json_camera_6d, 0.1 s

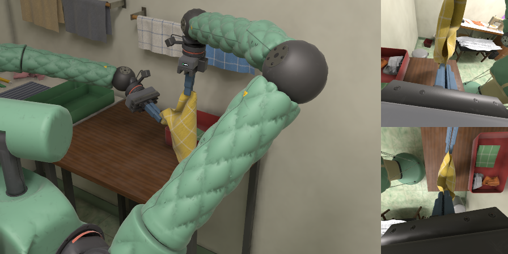R -6 -111 1337, -11 85 51, 36 -44 82, 2. L -103 -31 1473, 65 67 -37, -70 34 -63, 2. Camera 903, 2 -88 -48
{"right": {"position": [-0.006, -0.111, 1.337], "rotation": [-0.925, -0.279, 0.259, 0.363, -0.445, 0.819], "gripper": 0.002}, "left": {"position": [-0.103, -0.031, 1.473], "rotation": [0.297, -0.662, -0.688, -0.703, 0.336, -0.627], "gripper": 0.002}}

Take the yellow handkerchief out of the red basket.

{"right": {"position": [0.005, -0.100, 1.335], "rotation": [-0.913, -0.323, 0.250, 0.379, -0.443, 0.813], "gripper": 0.003}, "left": {"position": [-0.118, -0.052, 1.467], "rotation": [0.397, -0.569, -0.720, -0.678, 0.347, -0.648], "gripper": 0.003}}
